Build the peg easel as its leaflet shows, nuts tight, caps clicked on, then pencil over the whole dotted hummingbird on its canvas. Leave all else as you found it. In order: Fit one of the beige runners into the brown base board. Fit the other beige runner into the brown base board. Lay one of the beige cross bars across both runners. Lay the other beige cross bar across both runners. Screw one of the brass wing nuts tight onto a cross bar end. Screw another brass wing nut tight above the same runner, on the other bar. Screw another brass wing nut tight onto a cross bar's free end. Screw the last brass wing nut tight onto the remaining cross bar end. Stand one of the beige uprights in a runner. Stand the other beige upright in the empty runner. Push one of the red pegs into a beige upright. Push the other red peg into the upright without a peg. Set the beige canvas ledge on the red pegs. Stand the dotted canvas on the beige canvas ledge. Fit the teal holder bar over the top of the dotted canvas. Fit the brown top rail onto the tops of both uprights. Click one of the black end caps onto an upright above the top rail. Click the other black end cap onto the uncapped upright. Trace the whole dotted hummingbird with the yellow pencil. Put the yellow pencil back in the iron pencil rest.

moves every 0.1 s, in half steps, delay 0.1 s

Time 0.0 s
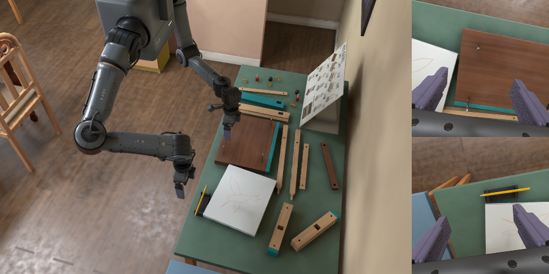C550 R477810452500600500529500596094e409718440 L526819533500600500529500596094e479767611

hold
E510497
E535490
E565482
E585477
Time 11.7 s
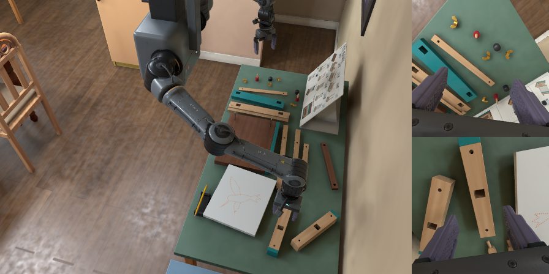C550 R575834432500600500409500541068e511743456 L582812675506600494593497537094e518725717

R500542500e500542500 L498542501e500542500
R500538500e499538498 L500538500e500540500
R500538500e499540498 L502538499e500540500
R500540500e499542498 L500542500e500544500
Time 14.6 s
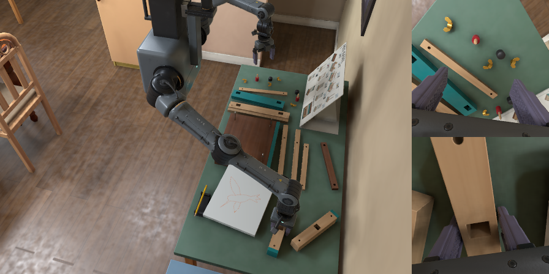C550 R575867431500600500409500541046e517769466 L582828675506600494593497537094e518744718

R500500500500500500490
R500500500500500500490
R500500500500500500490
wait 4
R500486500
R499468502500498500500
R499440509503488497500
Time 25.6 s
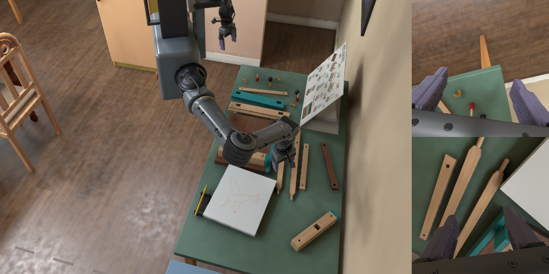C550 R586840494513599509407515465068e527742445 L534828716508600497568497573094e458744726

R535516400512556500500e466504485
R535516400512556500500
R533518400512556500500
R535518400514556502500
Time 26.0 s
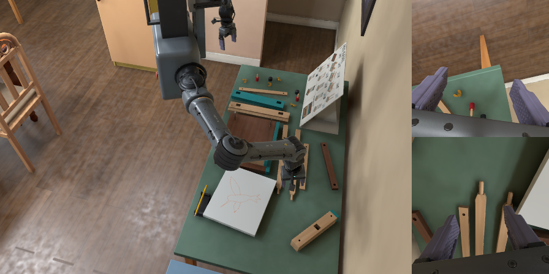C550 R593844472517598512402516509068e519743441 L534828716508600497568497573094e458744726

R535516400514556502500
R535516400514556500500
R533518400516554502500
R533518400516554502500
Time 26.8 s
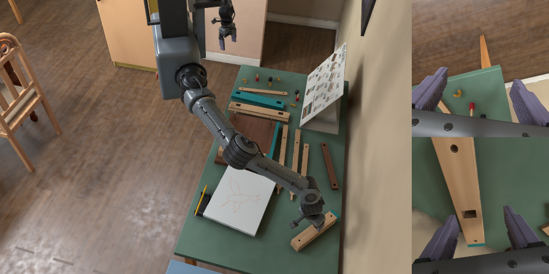C550 R608851430525595518439501579068e528748445 L534829716508600497568497573094e458744726

R504504488
R500500498500500500500
hold
hold
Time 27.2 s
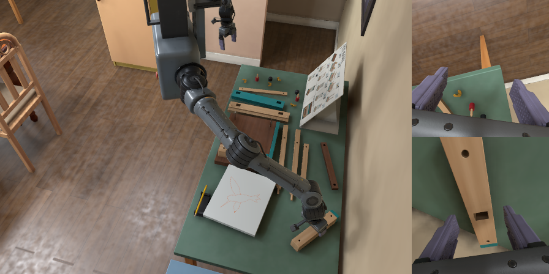C550 R609851427526595518443500582068e531749447 L534828716508600497568497573094e458744726

R504510503
R507524505
R511540508
R515550510
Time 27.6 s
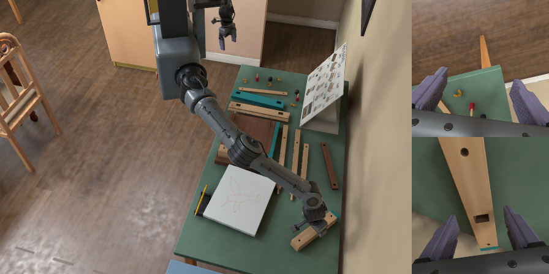C550 R610855428526595518443500582068e532751448 L534828716508600497568497573094e458744726

R515550510
R513542508
R507528505
R504516503
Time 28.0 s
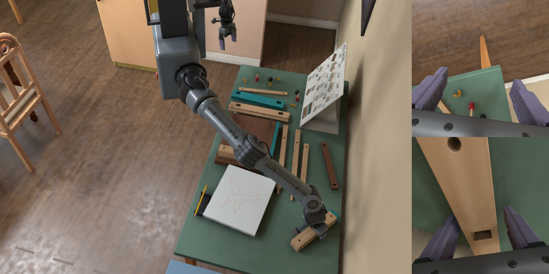C550 R613865430525595518443500582068e538758453 L534828716508600497568497573094e458744726

R502508500
hold
hold
R500500500500500500460
R500500500500500500460
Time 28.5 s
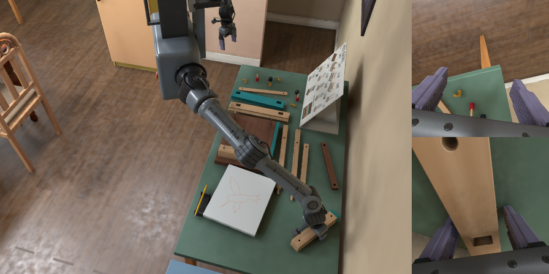C550 R613867430526595518443500582068e539760455 L534828716508600497568497573094e458744726

R500500500500500500460
hold
R500500500500500500460
R500500500500500500460
R500500500500500500490
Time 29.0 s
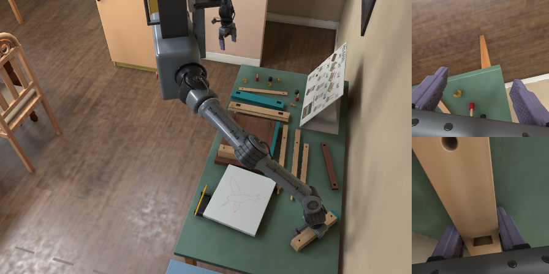C550 R613867430526595518443500582046e539760455 L534828716508600497568497573094e458744726

R500500500500500500490
R500500500500500500490
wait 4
R500484500
R500470500498498500500
R500460502494484497500
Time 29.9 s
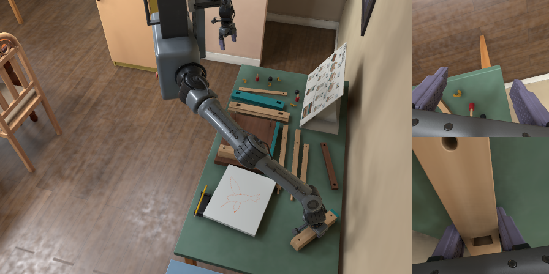C550 R613865430526595517443500582046e539759454 L534828716508600497568497573094e458744726

R497456510491470495500
R493460517487458492500
R492468523483448491500
R492472529483444491500
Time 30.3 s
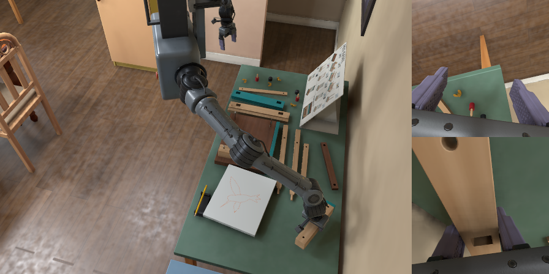C550 R612856433526595516424510564046e534751449 L534828716508600497568497573094e458744726

R491472531483444491500
R489472533481446491500
R488472539481446489500
R486474542483444491500
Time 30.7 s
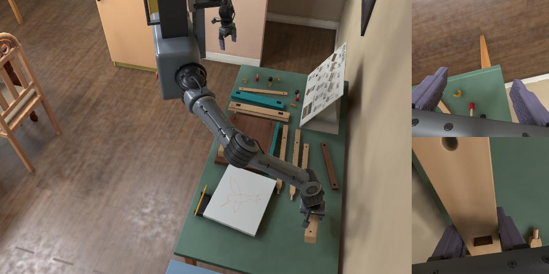C550 R610850440526596513406522525046e528746446 L534828716508600497568497573094e458744726

R485474544483444493500
R485474548483444493500
R484474550483446491500
R484476552483446491500
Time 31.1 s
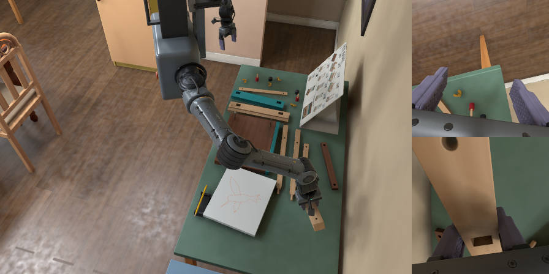C550 R606845450526596511406528480046e522744442 L534828716508600497568497573094e458744726

R482478554483444493500
R483476558482444495500
R481478560482446495500
R481478562483446493500
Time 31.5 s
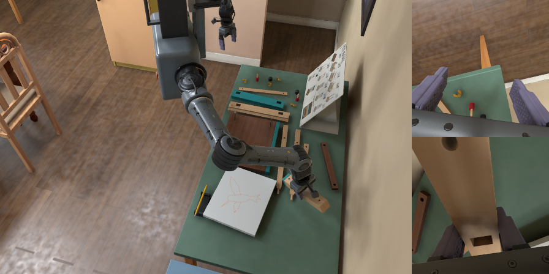C550 R602840463527596509425527440046e518743441 L534828716508600497568497573094e458744726

R478480563481444495500
R478482563481444495500
R480482566482444495500
R478482567482446495500
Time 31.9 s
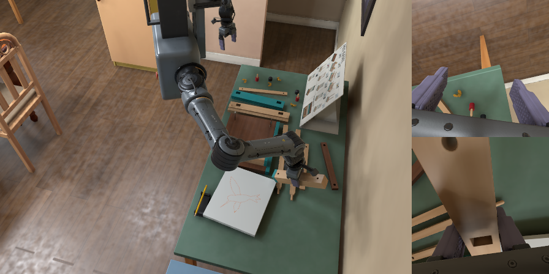C550 R597836477527596507458518411046e517742440 L534828716508600497568497573094e458744726

R477482569482446497500
R477484569482444497500
R477484569482444497500
R477486571482446497500
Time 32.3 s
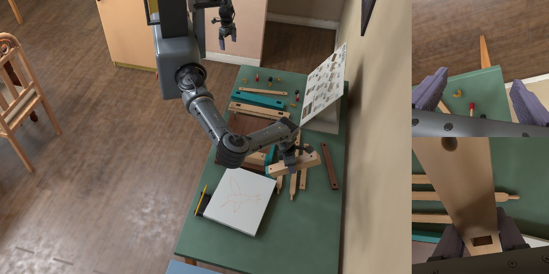C550 R592833492528596505500505400046e521741442 L534828716508600497568497573094e458744726

R477486571482446497500
R477488571480444497500e550482528
R475488571480444497500e554478532
R475488571482446499500e555478537
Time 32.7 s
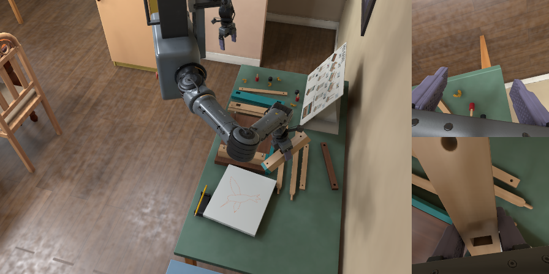C550 R587830508528596502541490409046e530739446 L534829716508600497568497573094e458744726

R477492571482446499500
R477494571482444499500
R475492569482444499500
R477492569482446499500
